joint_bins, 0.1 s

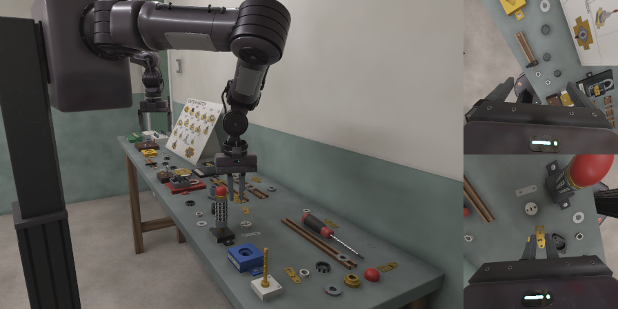R joints 84 62 -115 119 -65 -18 84, 347 -255 70, 0 -2 -100, -87 50 -1, 18. L joints 122 78 -134 117 -75 0 -3, 380 363 171, 0 0 -100, 77 -64 0, 110. Torso joints 850. Base. Camera -156 -923 411, 57 78 -26, 81 -59 -1

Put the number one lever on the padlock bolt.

126 108 131 125 123 130 140 29 128 128 128 128 128 128 128 255 128 128 128 128
